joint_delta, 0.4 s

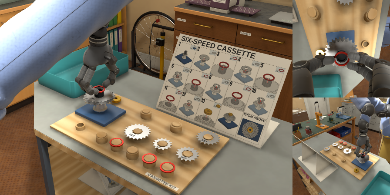R joints -38 136 34 114 -58 25 3, 705 -356 116, 4 6 -100, -84 54 0, 33, tips 0 -29 158, 15 26 160, -15 27 160. Torso joints 574. Base. Camera -315 -760 691, 85 19 -49, 23 -97 1

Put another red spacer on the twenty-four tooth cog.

R495500499499504499501485t500503499i500498500m500499499 B500500500
